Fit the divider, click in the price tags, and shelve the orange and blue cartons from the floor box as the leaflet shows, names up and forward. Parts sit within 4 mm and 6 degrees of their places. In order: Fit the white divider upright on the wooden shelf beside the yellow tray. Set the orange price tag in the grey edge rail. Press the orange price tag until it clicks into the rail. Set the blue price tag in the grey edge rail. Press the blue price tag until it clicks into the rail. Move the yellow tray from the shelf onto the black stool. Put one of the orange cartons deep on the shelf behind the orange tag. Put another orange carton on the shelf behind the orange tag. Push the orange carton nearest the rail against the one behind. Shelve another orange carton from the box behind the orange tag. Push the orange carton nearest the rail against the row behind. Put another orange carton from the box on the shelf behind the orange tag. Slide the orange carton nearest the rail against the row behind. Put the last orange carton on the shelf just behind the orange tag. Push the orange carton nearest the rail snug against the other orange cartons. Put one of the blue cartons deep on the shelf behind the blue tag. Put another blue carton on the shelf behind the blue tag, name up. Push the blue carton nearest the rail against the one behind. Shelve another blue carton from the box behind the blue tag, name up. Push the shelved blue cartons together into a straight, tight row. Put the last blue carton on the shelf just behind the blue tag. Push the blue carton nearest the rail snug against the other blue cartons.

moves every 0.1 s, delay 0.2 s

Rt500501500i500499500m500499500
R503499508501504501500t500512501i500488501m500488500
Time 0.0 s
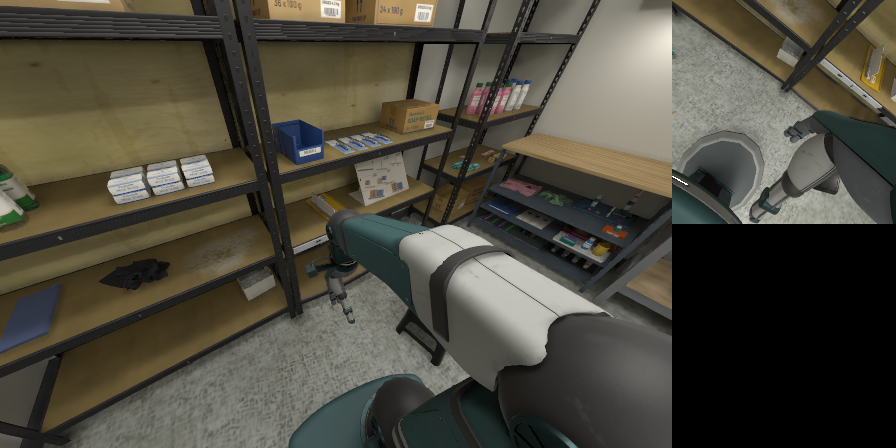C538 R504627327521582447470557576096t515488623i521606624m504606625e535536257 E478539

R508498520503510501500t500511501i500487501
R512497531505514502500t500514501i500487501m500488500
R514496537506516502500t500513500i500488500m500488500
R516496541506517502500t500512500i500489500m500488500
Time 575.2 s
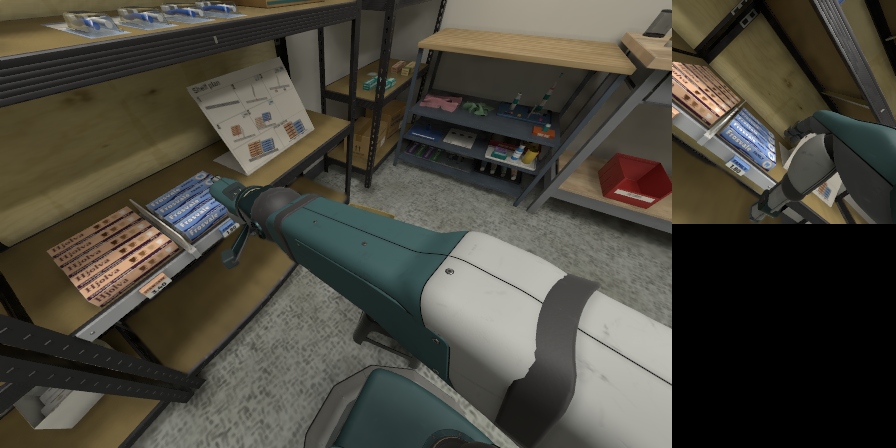C549 R444587337471588539433453557096t515488623i521606624m504606626e541532242 E535549

done
